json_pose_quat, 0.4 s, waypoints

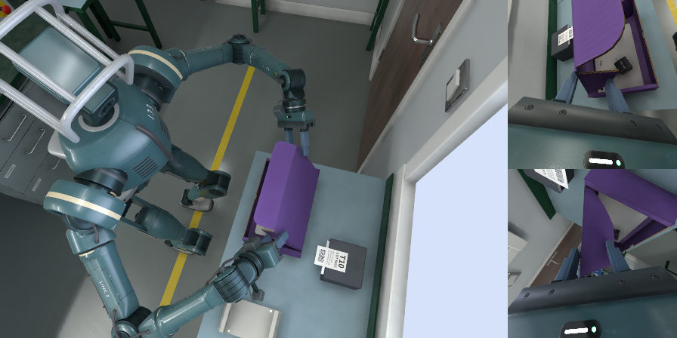R 511 -139 187, 29 71 -64, -76 -24 -61, 48. L 513 134 188, 28 -72 -64, -75 25 -61, 48. Base. Camera 550 -303 1024, -16 38 -91, 96 27 -6
{"right": {"position": [0.511, -0.139, 0.187], "rotation": [0.418, -0.786, 0.452, 0.056], "gripper": 0.048}, "left": {"position": [0.513, 0.134, 0.188], "rotation": [0.061, 0.444, -0.789, 0.421], "gripper": 0.048}, "base": [0.000, 0.000, 0.000]}

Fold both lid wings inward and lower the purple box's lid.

{"right": {"position": [0.451, -0.141, 0.150], "rotation": [0.417, -0.785, 0.454, 0.059], "gripper": 0.047}, "left": {"position": [0.453, 0.139, 0.150], "rotation": [0.062, 0.446, -0.788, 0.420]}}
